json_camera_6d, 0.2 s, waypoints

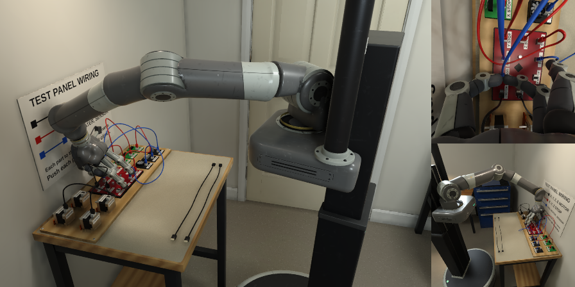R -401 112 1217, 16 69 71, 96 6 -27, 0, tips 0 -13 159, 30 95 176, 0 10 161, -30 94 176. Base. Camera 694, -1 -89 -45
{"arm": {"position": [-0.401, 0.112, 1.217], "rotation": [0.224, -0.723, 0.653, 0.962, 0.057, -0.266], "gripper": 0.000, "thumb": [0.000, -0.013, 0.159], "index": [0.030, 0.095, 0.176], "middle": [0.000, 0.010, 0.161], "ring": [-0.030, 0.094, 0.176]}, "base": [0.000, 0.000, 0.000]}

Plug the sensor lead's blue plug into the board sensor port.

{"arm": {"position": [-0.402, 0.116, 1.212], "rotation": [0.250, -0.644, 0.723, 0.961, 0.073, -0.267], "gripper": 0.000, "thumb": [0.000, -0.001, 0.151], "index": [0.030, 0.095, 0.176], "middle": [0.000, -0.010, 0.148], "ring": [-0.030, 0.095, 0.176]}, "base": [0.000, 0.000, 0.001]}
